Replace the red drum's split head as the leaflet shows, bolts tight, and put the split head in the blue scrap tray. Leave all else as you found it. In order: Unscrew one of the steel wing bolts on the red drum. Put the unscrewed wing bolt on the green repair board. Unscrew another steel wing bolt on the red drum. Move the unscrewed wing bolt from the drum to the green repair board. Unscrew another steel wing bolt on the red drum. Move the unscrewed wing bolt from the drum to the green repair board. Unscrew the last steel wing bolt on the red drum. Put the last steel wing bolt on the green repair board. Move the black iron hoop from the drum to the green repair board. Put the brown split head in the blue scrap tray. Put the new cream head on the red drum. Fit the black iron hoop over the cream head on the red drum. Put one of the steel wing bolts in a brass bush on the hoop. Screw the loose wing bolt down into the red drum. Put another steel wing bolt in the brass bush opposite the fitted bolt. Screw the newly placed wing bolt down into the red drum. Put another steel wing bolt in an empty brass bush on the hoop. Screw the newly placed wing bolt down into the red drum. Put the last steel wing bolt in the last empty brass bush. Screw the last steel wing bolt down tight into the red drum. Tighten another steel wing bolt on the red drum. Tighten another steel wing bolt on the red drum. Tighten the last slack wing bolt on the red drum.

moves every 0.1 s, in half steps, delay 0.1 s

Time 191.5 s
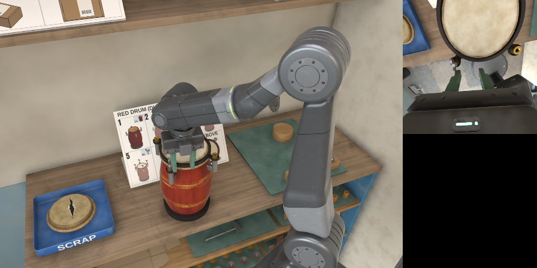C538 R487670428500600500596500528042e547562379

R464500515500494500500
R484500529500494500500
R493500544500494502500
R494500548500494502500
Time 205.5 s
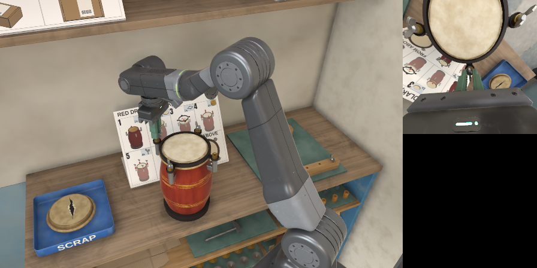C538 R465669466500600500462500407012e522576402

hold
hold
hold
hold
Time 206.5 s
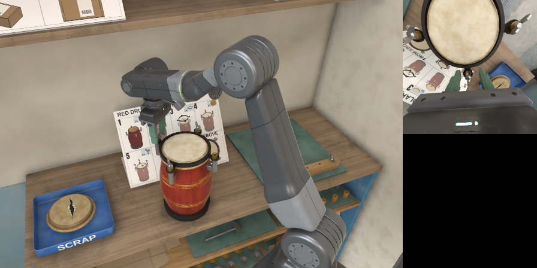C538 R468670461500600500462500407042e526572398

R486500467500494500500
R473500462500494500500
R468500477500494500500
R469498504500494500500
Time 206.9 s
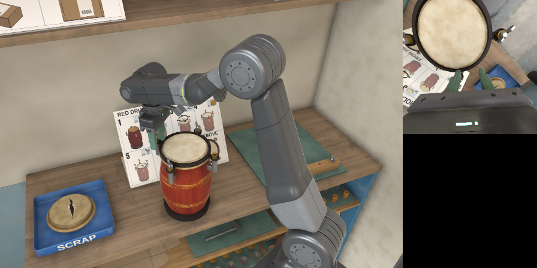C538 R465670454501600501466501406042e525572396

R465500520500494502500
R463500523500494502500
R473500523500494500500
R493498525500494500500
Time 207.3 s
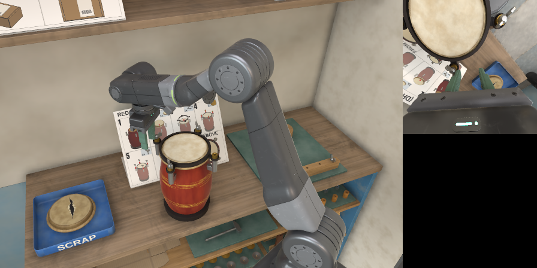C538 R457670458500600500470500405042e519576399

R516498534500494500500
R531498539500494502500
R536498522502494502500
R537498497502494500500
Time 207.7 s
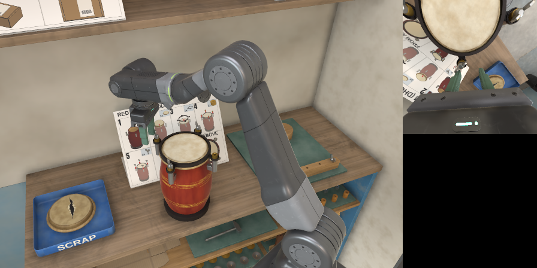C538 R460670464500600500474500403042e521576402

R544496482500494498500
R547498479500494500500
R535498478500494500500
R516498473500494500500
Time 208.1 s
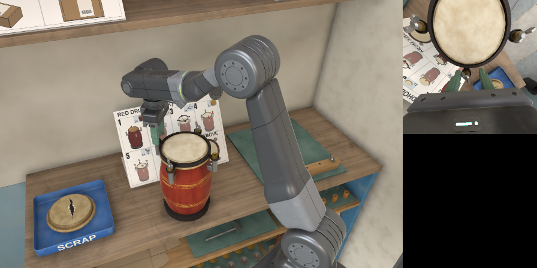C538 R469670461500600500479500402042e527572399

R493500462500494500500
R480500455500494500500
R473500474500494498500
R469498500500494500500
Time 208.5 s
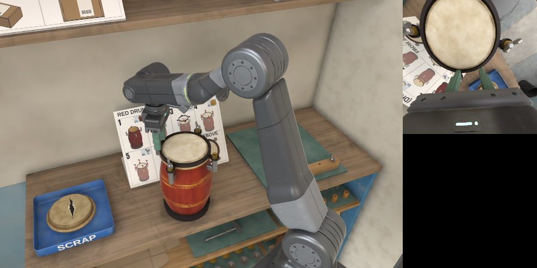C538 R467670454500600500483500401042e526571395

R461500512500494500500
R458500516500494500500
R470498518500494500500
R489498524500494502500
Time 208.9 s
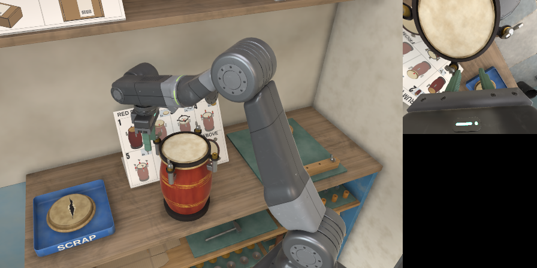C538 R459670456501600500488500401042e520575398

R509498536500494502500
R522498543500494500500
R531498527502494500500
R538498502502494500500
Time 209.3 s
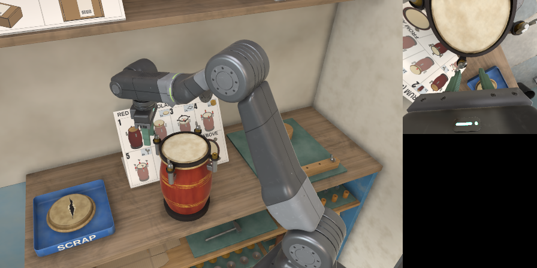C538 R460670464501600500492500400042e521576402

R547498489500494500500
R549498488500494500500
R538498483500496500500
R519500475500496500500
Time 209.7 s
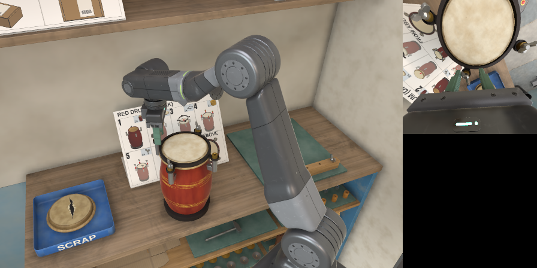C538 R470670462500600500497500400042e527572399

R501500464500494498500
R489500455500494498500
R478498467500494500500
R469498492500494500500
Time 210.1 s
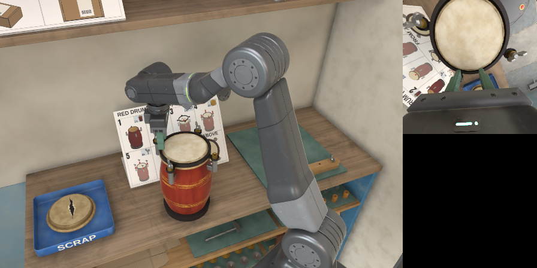C538 R469670455500600501501501400042e527571395

R460500504500494500500
R456500507500494500500
R467500512500494502500
R483498521500494502500
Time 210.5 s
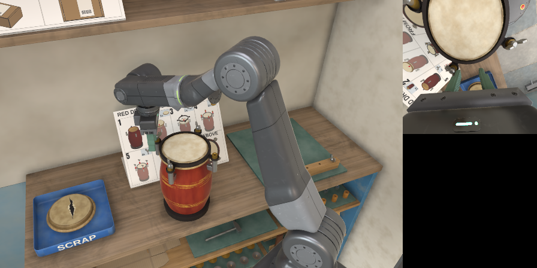C538 R460670456501600501505500400042e522574398

R503498537500494500500
R513498546500494500500
R526498532500494500500
R537498508500494500500
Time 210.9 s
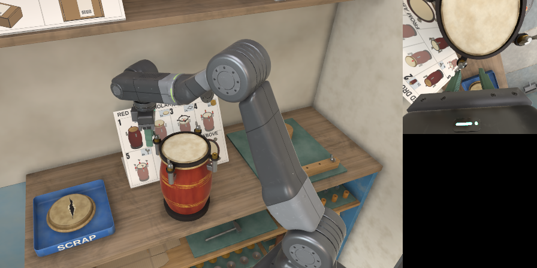C538 R461670463501600500510500400042e521576402

R547496497502494500500
R552498496502494500500
R541498490500494500500
R523500478500494500500
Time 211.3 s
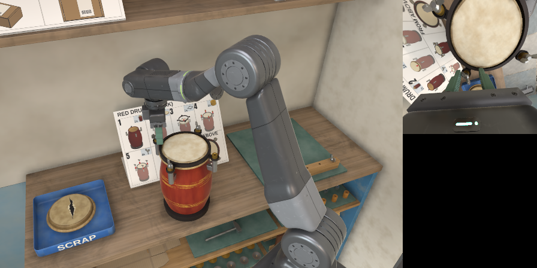C538 R470670463500600500514500401042e527572400

R506498462500494500500
R498498451500494500500
R485498464500494500500
R470500486500494500500
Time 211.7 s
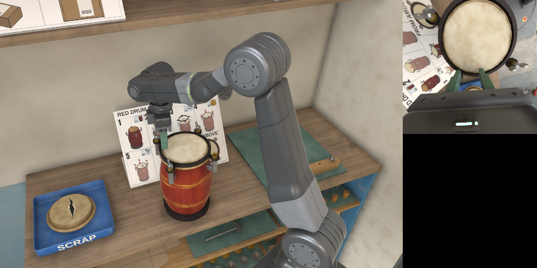C538 R471670456500600501519501402042e529570395

R460500498498494500500
R453500499500494500500
R464500505500494500500
R482500517500494500500
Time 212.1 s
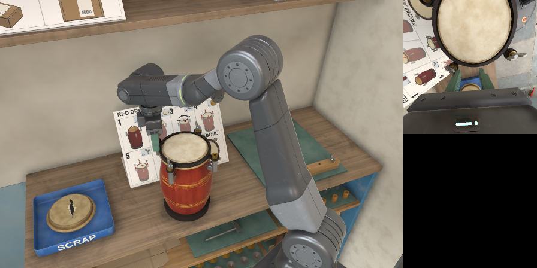C538 R462670455500600501523500403042e523573397

R497498536500494502500
R505498548500494502500
R519498537500494500500
R534500515502494500500
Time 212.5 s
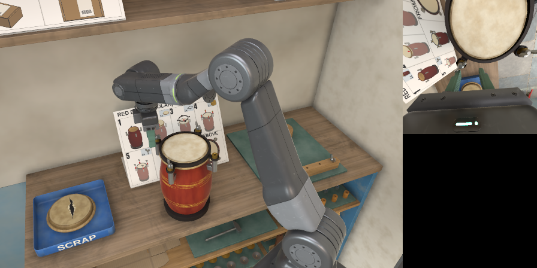C538 R461670463500600500528500404042e521576401

R546498505502494500500
R552498504500496500500
R540498496500498500500
R516500489
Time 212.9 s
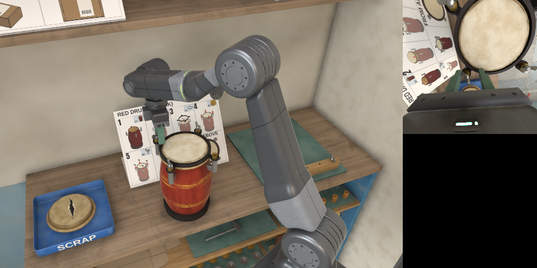C538 R470670464500600500531500405042e527573400

R480498500
R456498516
R464500515
R489500504
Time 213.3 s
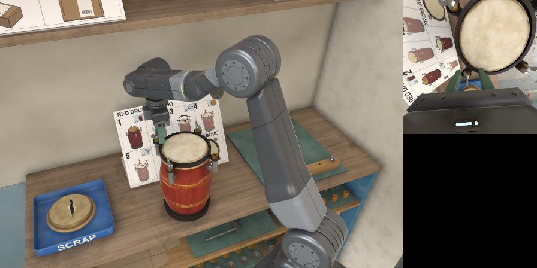C538 R465670466500600500531500405042e523575402

hold
hold
hold
hold
hold
